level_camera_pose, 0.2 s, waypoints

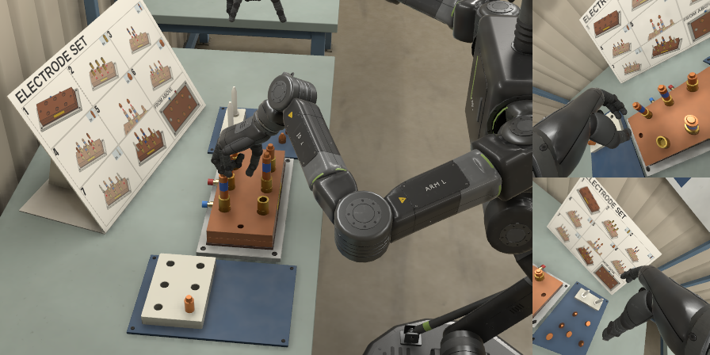R -20 871 1697, 0 100 0, -99 0 10, 96, tips 15 -12 123, 24 105 124, 6 106 125, -10 40 66, -22 39 59. L -54 1012 1302, -1 100 0, 99 1 -11, 26, tips 15 -26 124, 23 -68 125, 6 -67 125, -10 -40 66, -21 -39 60. Base. Camera 1192, 0 62 78, 100 0 0
R495718674500600500401500510096t500500500i500500500m500500500r500500500l500500500 L486753575499600500599501489026t500500500i500500500m500500500r500500500l500500500 B500500500

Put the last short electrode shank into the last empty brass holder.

Rm499500500r500500501 L481756563499600500599501489026l501500500
